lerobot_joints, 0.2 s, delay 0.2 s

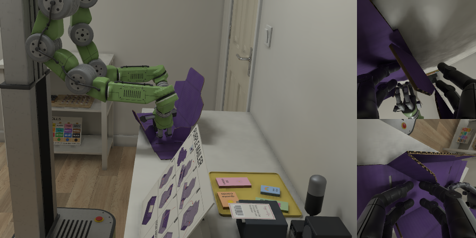R joints 5 -22 60 51 78 -118 -74, 439 -77 44, -5 62 -78, -33 73 60, 8, tips 19 -12 147, 18 12 147, -18 13 147, -18 -13 147. L joints 20 -6 15 81 90 -109 -170, 480 125 39, 29 -77 -57, 93 10 35, 65, tips 19 45 146, 18 -36 144, -18 -45 146, -18 46 147. Torso joints 741. Base. Camera 473 -1681 689, 2 94 -34, 100 0 5
{"right_j1.pos": 5.5, "right_j2.pos": -21.9, "right_j3.pos": 60.1, "right_j4.pos": 50.9, "right_j5.pos": 77.7, "right_j6.pos": -117.8, "right_j7.pos": -74.4, "right_grip.pos": 7, "right_thumb_x.pos": 18.6, "right_thumb_y.pos": -12.0, "right_thumb_z.pos": 147.0, "right_index_x.pos": 18.4, "right_index_y.pos": 12.3, "right_index_z.pos": 146.8, "right_middle_x.pos": -18.4, "right_middle_y.pos": 13.2, "right_middle_z.pos": 147.3, "right_ring_x.pos": -18.4, "right_ring_y.pos": -12.6, "right_ring_z.pos": 146.8, "left_j1.pos": 20.2, "left_j2.pos": -6.0, "left_j3.pos": 14.6, "left_j4.pos": 81.2, "left_j5.pos": 90.2, "left_j6.pos": -108.5, "left_j7.pos": -170.2, "left_grip.pos": 52, "left_thumb_x.pos": 18.8, "left_thumb_y.pos": 45.1, "left_thumb_z.pos": 146.5, "left_index_x.pos": 18.4, "left_index_y.pos": -36.1, "left_index_z.pos": 144.4, "left_middle_x.pos": -18.4, "left_middle_y.pos": -44.7, "left_middle_z.pos": 146.3, "left_ring_x.pos": -18.4, "left_ring_y.pos": 45.7, "left_ring_z.pos": 146.5, "t1.pos": 740.7, "forward.pos": 0.0, "left.pos": 0.0, "turn_left.pos": 0.0}

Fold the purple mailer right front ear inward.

{"right_j1.pos": 3.3, "right_j2.pos": -21.3, "right_j3.pos": 63.2, "right_j4.pos": 50.7, "right_j5.pos": 78.2, "right_j6.pos": -119.3, "right_j7.pos": -69.8, "right_grip.pos": 9, "right_thumb_x.pos": 18.2, "right_thumb_y.pos": -12.4, "right_thumb_z.pos": 146.8, "right_index_x.pos": 18.4, "right_index_y.pos": 15.3, "right_index_z.pos": 146.8, "right_middle_x.pos": -18.4, "right_middle_y.pos": 12.2, "right_middle_z.pos": 146.3, "right_ring_x.pos": -18.4, "right_ring_y.pos": -11.8, "right_ring_z.pos": 146.7, "left_j1.pos": 20.0, "left_j2.pos": -6.2, "left_j3.pos": 13.5, "left_j4.pos": 80.5, "left_j5.pos": 89.2, "left_j6.pos": -107.0, "left_j7.pos": -172.6, "left_grip.pos": 90, "left_thumb_x.pos": 18.8, "left_thumb_y.pos": 45.3, "left_thumb_z.pos": 146.5, "left_index_x.pos": 18.4, "left_index_y.pos": -83.5, "left_index_z.pos": 137.4, "left_middle_x.pos": -18.4, "left_middle_y.pos": -45.0, "left_middle_z.pos": 146.3, "left_ring_x.pos": -18.4, "left_ring_y.pos": 44.9, "left_ring_z.pos": 146.5, "t1.pos": 739.5, "forward.pos": -0.1, "left.pos": -0.1, "turn_left.pos": 0.0}
